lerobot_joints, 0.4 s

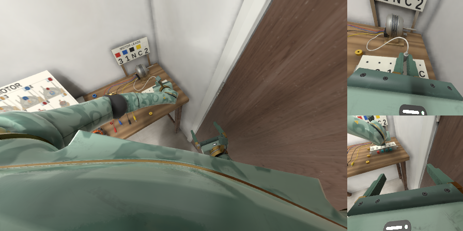R joints -37 -2 -10 119 56 -23 115, 311 -98 131, 84 42 -34, 49 -86 15, 110. L joints 47 9 -84 49 9 -88 -39, 594 217 79, 73 56 -41, 61 -79 0, 10. Torso joints 457. Base. Camera 93 12 673, 43 9 -90, 19 -98 0
{"right_j1.pos": -36.9, "right_j2.pos": -1.6, "right_j3.pos": -10.1, "right_j4.pos": 119.2, "right_j5.pos": 55.5, "right_j6.pos": -23.5, "right_j7.pos": 114.5, "right_grip.pos": 100, "left_j1.pos": 47.4, "left_j2.pos": 9.2, "left_j3.pos": -83.6, "left_j4.pos": 49.2, "left_j5.pos": 9.2, "left_j6.pos": -88.1, "left_j7.pos": -39.3, "left_grip.pos": 9, "t1.pos": 457.2, "forward.pos": 0.0, "left.pos": 0.0, "turn_left.pos": 0.0}

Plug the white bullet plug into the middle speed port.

{"right_j1.pos": -36.9, "right_j2.pos": -1.5, "right_j3.pos": -10.1, "right_j4.pos": 119.1, "right_j5.pos": 55.5, "right_j6.pos": -23.5, "right_j7.pos": 114.5, "right_grip.pos": 100, "left_j1.pos": 46.8, "left_j2.pos": 9.3, "left_j3.pos": -83.9, "left_j4.pos": 48.6, "left_j5.pos": 8.6, "left_j6.pos": -87.4, "left_j7.pos": -38.7, "left_grip.pos": 0, "t1.pos": 457.2, "forward.pos": 0.0, "left.pos": 0.0, "turn_left.pos": 0.0}
